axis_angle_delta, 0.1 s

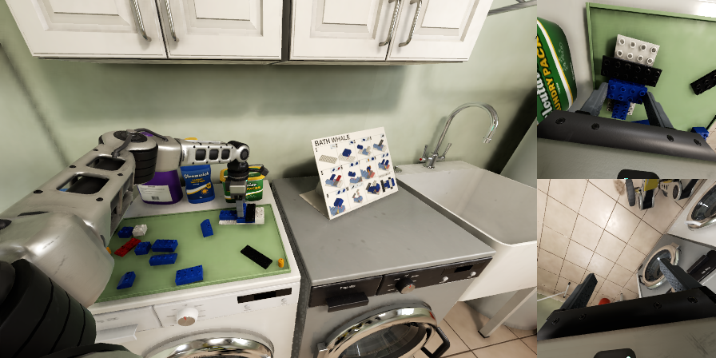R 278 -292 1087, 0 0 -100, 0 100 0, 110. L 512 463 910, 0 0 -100, -79 -61 0, 63. Base. Head 36 29. Camera 114 53 1331, 71 52 -48, 59 -81 0

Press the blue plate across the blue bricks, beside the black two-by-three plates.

right position: 0.0 0.0 0.0
left position: 0.1 -0.1 -0.3; rotation: -0.01 -0.02 -1.00 0.5; gripper: 5.3
base: 0.0 0.0 0.0
head: -0.1 0.0
